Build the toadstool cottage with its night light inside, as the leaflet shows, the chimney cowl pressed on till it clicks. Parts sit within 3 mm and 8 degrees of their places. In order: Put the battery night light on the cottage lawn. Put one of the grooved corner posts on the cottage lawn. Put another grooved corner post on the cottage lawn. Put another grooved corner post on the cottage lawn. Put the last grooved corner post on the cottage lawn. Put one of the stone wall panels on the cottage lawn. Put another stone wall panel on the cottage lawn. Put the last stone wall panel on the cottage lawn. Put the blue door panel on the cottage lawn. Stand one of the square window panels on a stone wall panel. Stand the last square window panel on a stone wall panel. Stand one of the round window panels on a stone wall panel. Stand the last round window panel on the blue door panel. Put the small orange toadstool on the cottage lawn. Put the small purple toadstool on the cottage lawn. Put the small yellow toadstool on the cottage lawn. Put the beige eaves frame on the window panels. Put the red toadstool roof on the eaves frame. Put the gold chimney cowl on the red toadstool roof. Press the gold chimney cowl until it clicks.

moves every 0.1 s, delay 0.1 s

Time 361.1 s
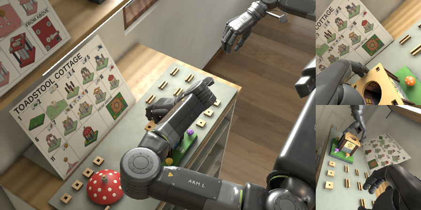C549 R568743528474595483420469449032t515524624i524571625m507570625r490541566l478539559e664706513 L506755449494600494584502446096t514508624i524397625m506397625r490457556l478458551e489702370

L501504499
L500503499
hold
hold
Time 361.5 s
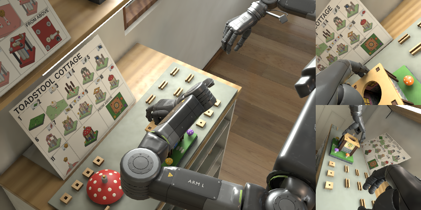C549 R568743528474595483420469449032t515524624i524571625m507570625r490541566l478539559e664706513 L506756449493600494584502446096t514509624i524397625m506397625r490457556l478458551e489703370

hold
Lt500493501i500504501m500503500
Lt500498500i500501500m500501500
Lt500501500i500499500m500499500
Lt500501500i500499500m500498500
Lt500501500i500498500m500498500
Lt500502499i500498499m500498500
Lt500503499i500498499
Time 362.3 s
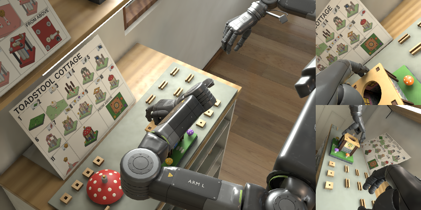C549 R568743528474595483420469449032t515524624i524571625m507570625r490541566l478539559e664706513 L506756449493600494584502446096t514511623i524395625m506395625r490457556l478458551e489703370

Li500497499
Lt500501500
Li500496498
Lt501499500i500499500r500501502l500500502
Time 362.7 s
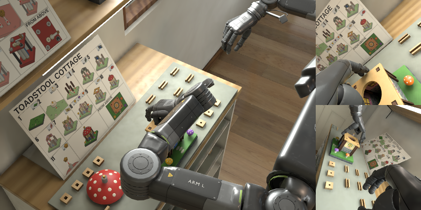C549 R568743528474595483420469449032t515524624i524571625m507570625r490541566l478539559e664706513 L506756449494600494584502446096t514514622i524393624m506394625r490457556l478458551e489703370

Lr500502506l500501503
L500497499i500499500r500501505
L500490499t500499501r500501503l501502505
L500485499i500501500m500499500r500502504l500501503
